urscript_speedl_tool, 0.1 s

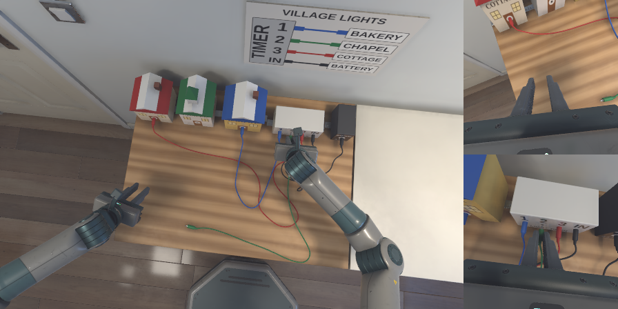R 191 1116 277, 5 86 51, 99 0 -11, 11. L -315 1055 99, 18 86 48, 93 0 -36, 28. Base. Camera 1166, -2 98 20, 100 2 0

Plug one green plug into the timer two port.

speedl(in_tool([0.025, 0.001, 0.017, 0.00, 0.03, 0.00]), a=5) # right
rq_move(255) # right
speedl(in_tool([0.000, 0.000, 0.000, 0.00, 0.00, 0.00]), a=5) # left
rq_move(199) # left
set_base([0.000, 0.000, 0.00])
